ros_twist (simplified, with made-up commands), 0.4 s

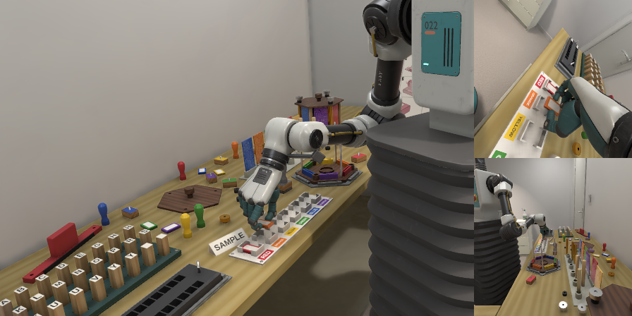R 323 -273 36, 7 -12 -99, 87 49 0, 11, tips 18 28 106, 18 65 108, 6 44 67, -10 42 59, -21 41 53. Base. Camera 767 634 546, -38 -87 -32, -90 43 -10

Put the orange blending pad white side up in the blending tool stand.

twist: {linear: {x: 0.001, y: 0.002, z: -0.022}, angular: {x: -0.01, y: 0.00, z: 0.02}}
gripper: {position: 0.000}
thumb: {thumb_x: 0.000, thumb_y: 0.000, thumb_z: 0.000}
index: {index_x: 0.000, index_y: 0.000, index_z: 0.000}
middle: {middle_x: 0.000, middle_y: 0.000, middle_z: 0.000}
ring: {ring_x: 0.000, ring_y: 0.000, ring_z: 0.000}
little: {little_x: 0.000, little_y: 0.000, little_z: 0.000}
cmd_vel: {linear: {x: 0.000, y: 0.000}, angular: {z: 0.000}}
